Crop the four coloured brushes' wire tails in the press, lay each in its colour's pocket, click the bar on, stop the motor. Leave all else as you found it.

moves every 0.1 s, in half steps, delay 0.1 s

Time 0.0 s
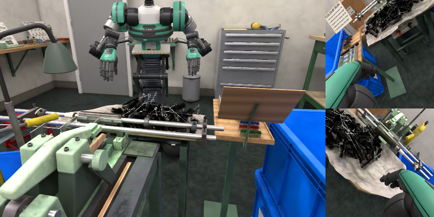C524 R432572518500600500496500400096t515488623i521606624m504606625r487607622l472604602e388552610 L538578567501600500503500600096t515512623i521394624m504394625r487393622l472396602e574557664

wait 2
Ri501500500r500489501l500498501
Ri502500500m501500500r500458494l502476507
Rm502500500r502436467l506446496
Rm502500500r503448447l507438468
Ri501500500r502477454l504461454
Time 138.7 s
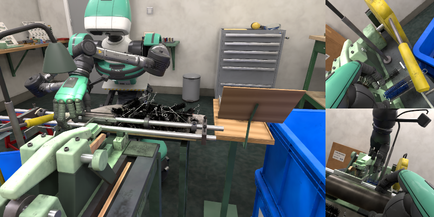C524 R425586425531571436485437423042t516520624i524573625m507579625r490541561l479540555e336582509 L430574389500600501519499598029t515475625i524431626m506431626r490460566l478461559e491547473

hold
hold
hold
hold
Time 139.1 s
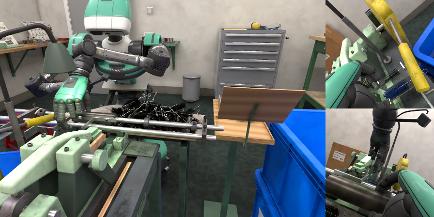C524 R425586425531571436485437423042t516520624i524573625m507579625r490541561l479540555e336582509 L430574389500600501519499598029t515475625i524431626m506431626r490460566l478461559e491547473

hold
hold
hold
hold
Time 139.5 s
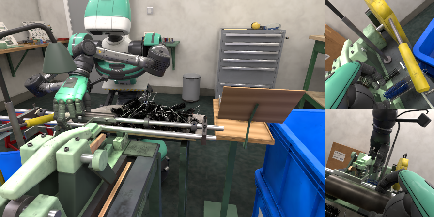C524 R425586425531571436485437423042t516520624i524573625m507579625r490541561l479540555e336582509 L430574389500600501519499598029t515475625i524431626m506431626r490460566l478461559e491547473

hold
hold
hold
L498504499i500501500
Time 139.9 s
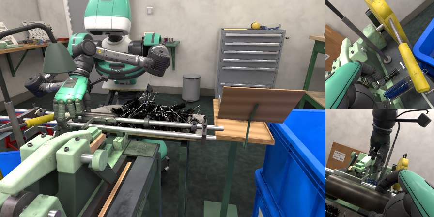C524 R425586425531571436485437423042t516520624i524573625m507579625r490541561l479540555e336582509 L430574389500600501519499598029t515475625i524431626m506431626r490460566l478461559e491547473

L490518494
L481534489
L479544488498502499500
L485544491
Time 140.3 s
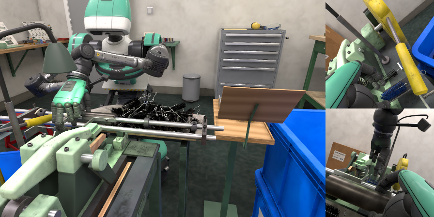C524 R425586425531571436485437423042t516520624i524573625m507579625r490541561l479540555e336582509 L428577388500600501519499598029t515475625i524432626m506431626r490460566l478461559e488548473

L494540494
L497534498
L500520500
hold
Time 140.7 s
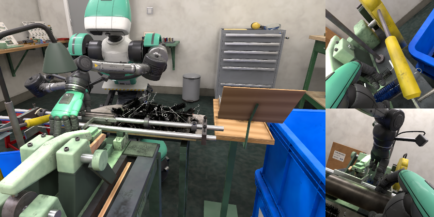C524 R425586425531571436485437423042t516520624i524573625m507579625r490541561l479540555e336582509 L426587386500600500520500598029t515475625i524432626m506431626r490460566l478461559e487552473

hold
hold
hold
hold
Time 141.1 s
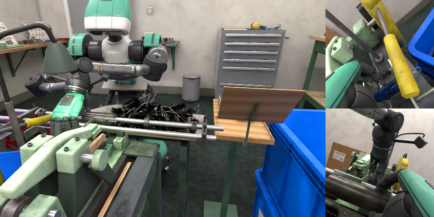C524 R425586425531571436485437423042t516520624i524573625m507579625r490541561l479540555e336582509 L426587386500600500520500598029t515475625i524432626m506431626r490460566l478461559e487552473

L500502500
L500504500
Li499500499m500501499
hold
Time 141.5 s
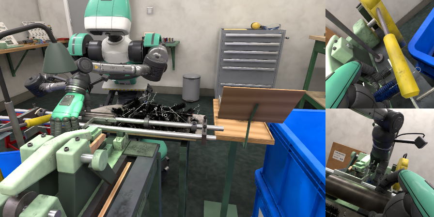C524 R425586425531571436485437423042t516520624i524573625m507579625r490541561l479540555e336582509 L426587386500600500520500598029t515475625i524432626m506431626r490460566l478461559e487552473

hold
hold
hold
hold
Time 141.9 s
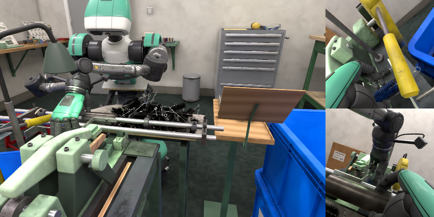C524 R425586425531571436485437423042t516520624i524573625m507579625r490541561l479540555e336582509 L426587386500600500520500598029t515475625i523431625m506431625r490460566l478461559e487552473

hold
Lt500494500i500498501m500499500
hold
Lt500498499i500499500m500501500
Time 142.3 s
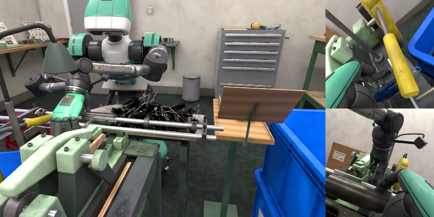C524 R425586425531571436485437423042t516520624i524573625m507579625r490541561l479540555e336582509 L426587386500600500520500598028t515474625i523430625m506431625r490460566l478461559e487552473

Lt501496498i500503499m500503499r500500499
Lt501494498i500505499m500505499r500500497l501500498
hold
L501492498499500497500r500500497l501500497
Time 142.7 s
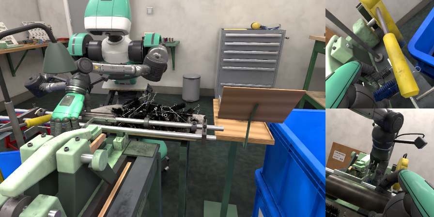C524 R425586425531571436485437423042t516520624i524573625m507579625r490541561l479540555e336582509 L426587386500600500520500598026t515472624i523431625m507432625r490460564l479461558e487552473

L501476498500500493500t500495499r500500497
L501464498499500483500t500495499i500501500l500500498
L499462497496498475500t500495499i500502500r500499498l500499498
L501462498493498468500t500493498m500503499r500499498
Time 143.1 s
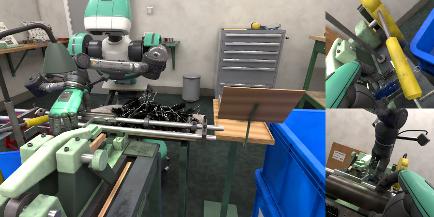C524 R425586425531571436485437423042t516520624i524573625m507579625r490541561l479540555e336582509 L427583386506600499520499598021t515469623i523433625m507434625r490460562l479461556e484549473

L505460499491500464500t500493498i500504499m500504499r500499497l500499498
L524454498493500465500t501492498i499505499l500500498e481462505
Re498494496 L553446497494500471500m499505499r499499497l500499498e514464499
L575446510497500482500l500499498
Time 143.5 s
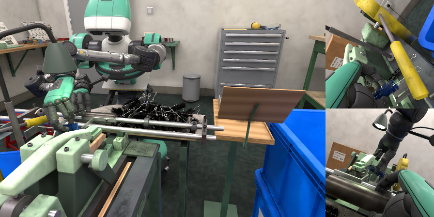C524 R425586425531571436485437423042t516520624i524573625m507579625r490541561l479540555e336582509 L432572386533594494519499598019t515468623i523434625m507434625r490459558l479459553e479540474

L584458539t501492498
L584472562501500503500t500491498r500499499
L583478572502500508500
L583480575504500509500e618506524
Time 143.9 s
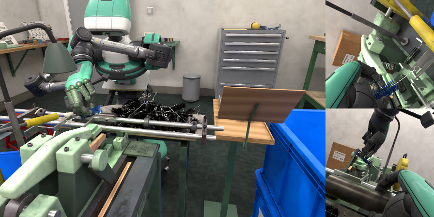C524 R425586425531571436485437423042t516520624i524573625m507579625r490541561l479540555e336582509 L449563395536593492519501598019t516468624i523434625m506435625r490458557l478458551e504541475

L584480573506500510500
L592484564506500510500
L600494550507498509500
L606500540507498509500
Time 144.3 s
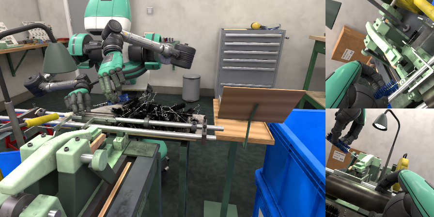C524 R425586425531571436485437423042t516520624i524573625m507579625r490541561l479540555e336582509 L465560408530595493520501598019t515468624i523434625m506434625r490457557l478458551e521542481

L607502536506500510500e589510565
L608502534504500512500e584506571
L609502532504500509500e576506576
L609502532504500509500e568506580
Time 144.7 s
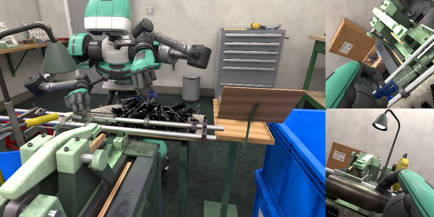C524 R425586425531571436485437423042t516520624i524573625m507579625r490541561l479540555e336582509 L490560418523597496519500598019t515468624i523434625m506434625r490457557l478458551e544545499

L609502532504500509500e560504582
L609502532504500509500e552498585
L610502531504500509500
L610500531504500509500
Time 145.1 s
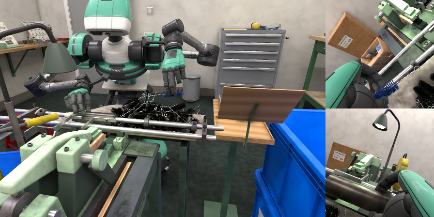C524 R425586425531571436485437423042t516520624i524573625m507579625r490541561l479540555e336582509 L510561425517599497520500598019t515468624i523434625m506434625r490457557l478458551e553545512

L609502532503498511500
L605508535502498508500
L604514541502500508500
L601520546503500507500
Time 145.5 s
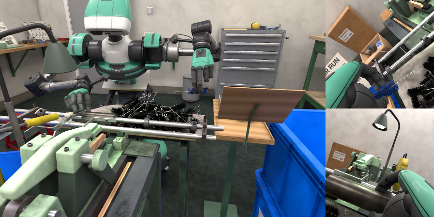C524 R425586425531571436485437423042t516520624i524573625m507579625r490541561l479540555e336581509 L536562433509600498519500598019t515468624i523434625m506434625r490457557l478458551e561543534

L599526549501498505500
L596528550501498505500e504496568
L595530552501500505500e500498563
L595530552502500504500
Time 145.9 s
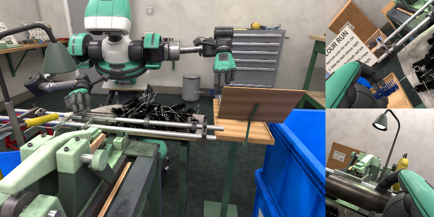C524 R425586425531571436485437423042t516520624i524573625m507579625r490541561l479540555e336581509 L557567444505600499519500598019t515468624i523434625m506434625r490457557l478458551e562541550

L595530552502500504500
L593530551501498505500
L589534551501498505500i500505499m500505499r500499499
L576538552
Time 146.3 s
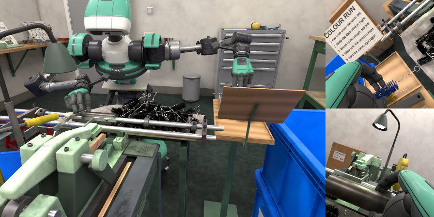C524 R425586425531571436485437423042t516520624i524573625m507579625r490541561l479540555e336581509 L577574456501600500518500598019t515468624i523434625m506434625r490457557l478458551e561540559

L555544552
L539544549
L527540541
L516528528
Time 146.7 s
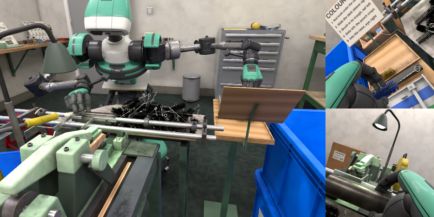C524 R425586425531571436485437423042t516520624i524573625m507579625r490541561l479540555e336581509 L588583467501600500518500598019t515468624i523434625m506435625r490457556l478458551e559540566

L506514513
hold
hold
hold
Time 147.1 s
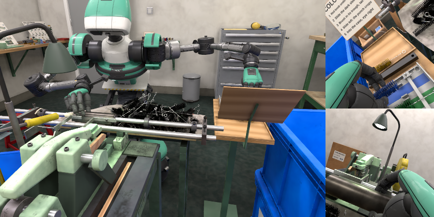C524 R425586425531571436485437423042t516520624i524573625m507579625r490541561l479540555e336581509 L589586470501600500518500598019t515468624i523434625m506435625r490457556l478458551e559540567

hold
L499498497
Le502508497
hold
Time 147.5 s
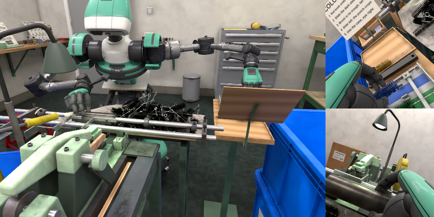C524 R425586425531571436485437423042t516520624i524573625m507579625r490541561l479540555e336581509 L589585469501600500518499598019t515468624i523434625m506435625r490457556l478458551e559540567

hold
L498500499
hold
hold
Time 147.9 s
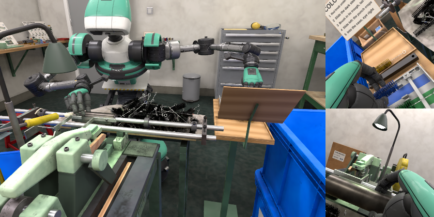C524 R425586425531571436485437423042t516520624i524573625m507579625r490541561l479540555e336581509 L589585469501600501518499598019t515468624i523434625m506435625r490457556l478458551e559541567

hold
hold
hold
hold
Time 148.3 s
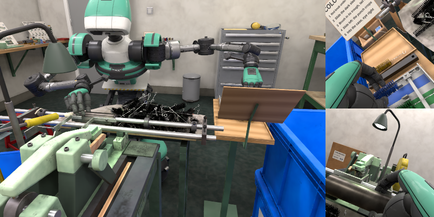C524 R425586425531571436485437423042t516520624i524573625m507579625r490541561l479540555e336581509 L589585469501600501518499598019t515468624i523434625m506435625r490457556l478458551e559541567

hold
hold
hold
hold
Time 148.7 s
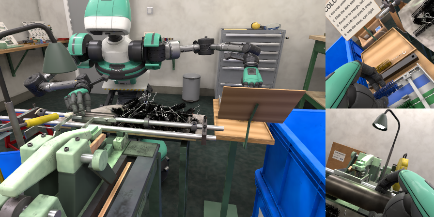C524 R425586425531571436485437423042t516520624i524573625m507579625r490541561l479540555e336581509 L589585469501600501518499598019t515468624i523434625m506435625r490457556l478458551e559541567

hold
hold
hold
L499514502499502502500
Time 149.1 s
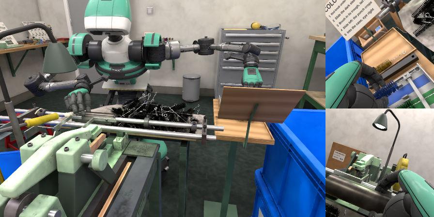C524 R425586425531571436485437423042t516520624i524573625m507579625r490541561l479540555e336581509 L589585469501600501518499598019t515468624i523434625m506435625r490457556l478458551e559541567

L498528503499504502500
L501532503499504502500
L500528500
L498526499
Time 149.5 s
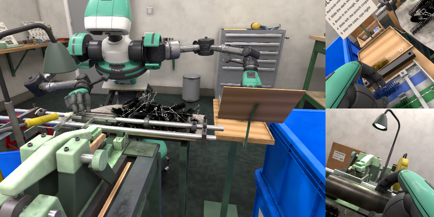C524 R425586425531571436485437423042t516520624i524573625m507579625r490541561l479540555e336581509 L589591470500600500520500598019t515468624i523434625m506435625r490457556l478458551e559542567

L498522499
L500514500
hold
hold
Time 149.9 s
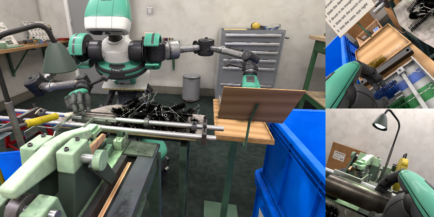C524 R425586425531571436485438423042t516520624i524573625m507579625r490541561l479540555e336581509 L589594470500600499520501598019t515468624i523435625m506435625r490457556l478458551e559542567

hold
hold
hold
hold
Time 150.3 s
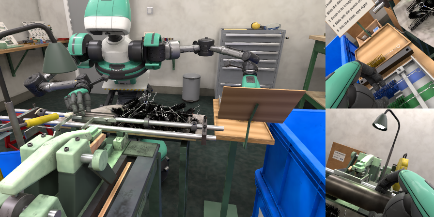C524 R425586425531571436485437423042t516520624i524573625m507580625r490541561l479540555e336581509 L589594470500600500520501598019t515468624i523435625m506435625r490457556l478458551e559542567

Lt500494498i500503499m500503499
Lt500499500i500501500m500501500
Lt500501500i500499500m500499500
Lt500502500i500498500m500498500
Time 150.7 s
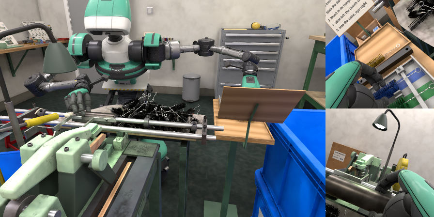C524 R425586425531571436485437423042t516520624i524573625m507579625r490541561l479540555e336581509 L589594470500600500520500598020t515469624i524434625m506435626r490457556l478458551e559542567

Lt500502500i500497500m500497500
hold
Lt500503500i499500500m500499500
Li500502500
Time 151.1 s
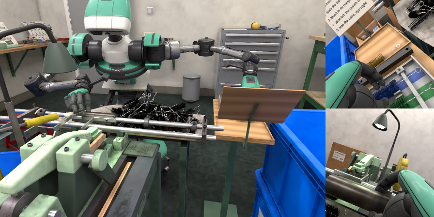C524 R425586425531571436485437423042t516520624i524573625m507579625r490541561l479540555e336581509 L589594470500600500520500598023t515470624i524432625m506432626r490457556l478458551e559542567

L498492499t500503500i500502500
L498476499
L499458497
L499446495t500502501r500501502l500501502
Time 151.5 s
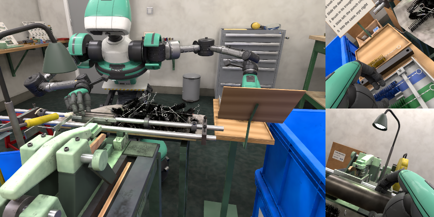C524 R425586425531571436485437423042t516520624i524573625m507579625r490541561l479540555e336581509 L589591470500600500520500598025t515472624i523433625m506432626r490457556l478458551e559542567

L494452478i500499500r500502506l500501503
L486470450503502499500r500501504l500501503
L479488427r500503504l501502505
L476498416r500502504l501501504
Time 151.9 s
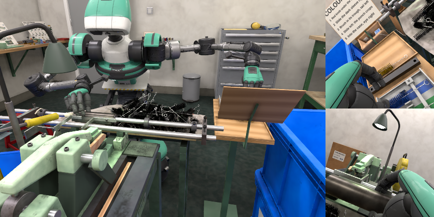C524 R425586425531571436485438423042t516520624i524573625m507580625r490541561l479540555e336581509 L587583465500600500521500598027t515474625i523433625m506432626r490458560l478459554e560541562

L476502423l501501504
L482502440l500500502
L489502463r500500502l500500502
L496502484
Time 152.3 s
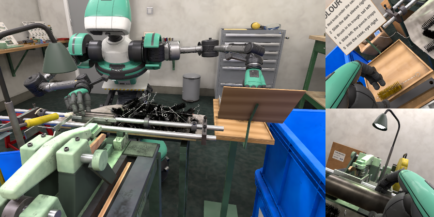C524 R425586425531571436485437423042t516520624i524573625m507579625r490541561l479540555e336581509 L583583448499600501521499598027t515474625i523432625m506432626r490460564l479461559e562542548

L499500495r500499501
Lr500499501
hold
hold
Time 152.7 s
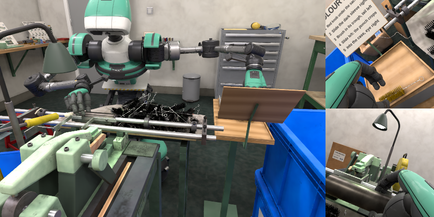C524 R425586425531571436485437423042t516520624i524573625m507579625r490541561l479540555e336581509 L582583447500600501521499598027t515474625i523432625m506432626r490460566l479461560e562542547

hold
hold
hold
L499520495500504500500
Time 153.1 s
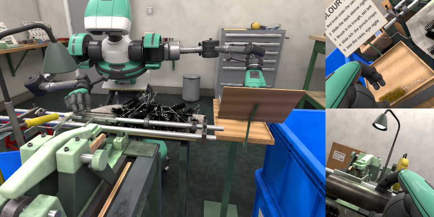C524 R425586425531571436485437423042t516520624i524573625m507579625r490541561l479540555e336581509 L582583447500600501521499598027t515474625i523432625m506432626r490460566l479461560e562542547

L497540486500506500500
L497548486498506499500
L497546489
L499540495
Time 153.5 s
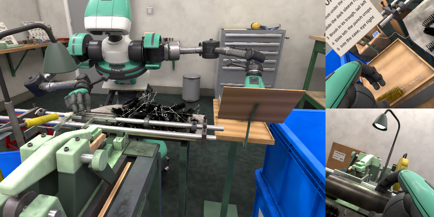C524 R425586425531571436485437423042t516520624i524573625m507579625r490541561l479540555e336581509 L582591445500600500525500597027t515474625i523432625m506432626r490460566l479461560e562543545

L499532497
L500518500
hold
hold
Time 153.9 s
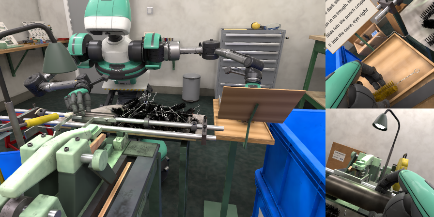C524 R425586425531571436485438423042t516520624i524573625m507579625r490541561l479540555e336581509 L582596444500600500525500597027t515474625i523432625m506432626r490460566l479461560e562543545

hold
hold
hold
Lt500500499
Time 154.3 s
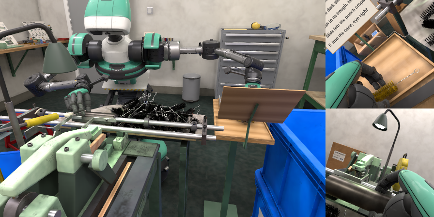C524 R425586425531571436485437423042t516520624i524573625m507579625r490541561l479540555e336581509 L582596444500600500525500597027t515474625i523432625m506432626r490460566l479461560e562543545

hold
Lt500501499
Lt500498500i500502500m500503500
Lt500497501i500505500m500505500
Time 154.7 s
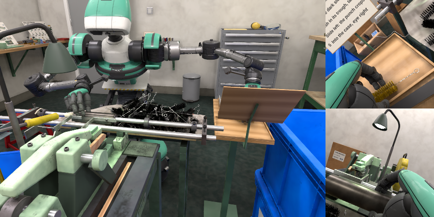C524 R425586425531571436485437423042t516520624i524573625m507579625r490541561l479540555e336581509 L582596444500600500525500597027t515474624i523432625m506432625r490460566l479461560e562543545

Lm500505500
Lt500496500i500505500m500505500
Lt500499500i500505500m500506500
Lt500496499i500501500m500501499
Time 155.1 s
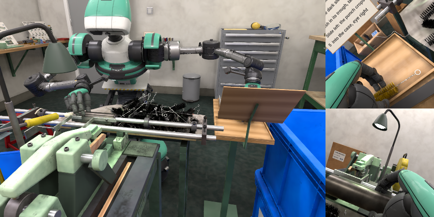C524 R425586425531571436485437423042t516520624i524573625m507579625r490541561l479540555e336581509 L582596445500600500525500597022t515473625i523437626m506437626r490460566l479461560e562543545

Lt501491498i500502499m500502498r500500499l500500499
Lt501486496i499503498m500503497r500500497l501500497
L498498499i499505498m500505498
L499478497r500500497
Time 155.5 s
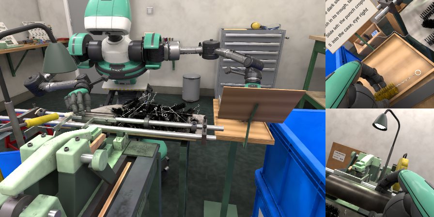C524 R425586425531571436485437423042t516520624i524573625m507579625r490541561l479540555e336581509 L582596445500600500525500597020t515472624i523438625m506438625r490460564l479461558e562543545

L498456496t501487497r500500497l500500497
L486438496m500506498
L471430494502498501500r500500497
L444428492r500500497l500499498e501502498
